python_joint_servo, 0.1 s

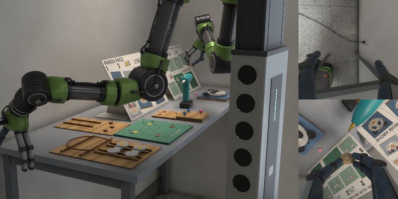R joints 46 9 115 -14 -96 -103, 446 -553 208, 52 7 -85, 41 85 32, 22, tips 0 -22 145, 12 17 146, -12 17 146. L joints 62 11 88 40 -72 112, 391 646 67, 12 12 -99, 99 -1 12, 126, tips 0 75 145, 12 -74 147, -12 -74 147. Torso joints 683. Base. Camera -563 1332 495, 55 -81 -23, -83 -56 0
right.servo_j([0.806, 0.156, 2.012, -0.245, -1.682, -1.790])
right.gripper.move(0.022)
right.move_thumb(0.000, -0.022, 0.145)
right.move_index(0.012, 0.017, 0.146)
right.move_middle(-0.012, 0.017, 0.146)
left.servo_j([1.082, 0.190, 1.537, 0.690, -1.258, 1.950])
left.gripper.move(0.126)
left.move_thumb(0.000, 0.075, 0.145)
left.move_index(0.012, -0.074, 0.147)
left.move_middle(-0.012, -0.074, 0.147)
torso.move(0.683)
base.move(0.000, 0.000, 0.000)

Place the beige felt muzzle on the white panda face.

right.servo_j([0.870, 0.183, 1.921, -0.262, -1.577, -2.025])
right.gripper.move(0.007)
right.move_thumb(0.000, -0.018, 0.144)
right.move_index(0.012, 0.015, 0.145)
right.move_middle(-0.012, 0.014, 0.145)
